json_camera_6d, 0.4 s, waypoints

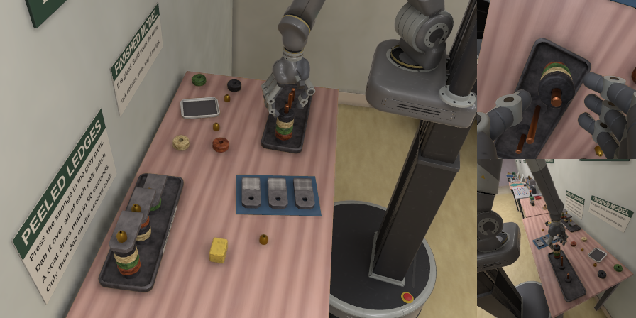R 155 -174 1447, -2 72 69, -98 11 -14, 70, tips 0 -45 176, 30 42 178, 0 48 179, -30 42 178. Base. Camera 1027, 2 -72 -69
{"arm": {"position": [0.155, -0.174, 1.447], "rotation": [0.178, 0.682, -0.709, -0.984, 0.106, -0.145], "gripper": 0.070, "thumb": [0.000, -0.045, 0.176], "index": [0.030, 0.042, 0.178], "middle": [0.000, 0.048, 0.179], "ring": [-0.030, 0.042, 0.178]}, "base": [0.000, 0.000, 0.000]}

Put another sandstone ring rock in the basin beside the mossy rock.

{"arm": {"position": [0.082, -0.195, 1.416], "rotation": [0.173, 0.682, -0.711, -0.985, 0.107, -0.137], "gripper": 0.068, "thumb": [0.000, -0.047, 0.176], "index": [0.030, 0.045, 0.178], "middle": [0.000, 0.045, 0.179], "ring": [-0.030, 0.044, 0.178]}, "base": [0.000, 0.000, 0.000]}
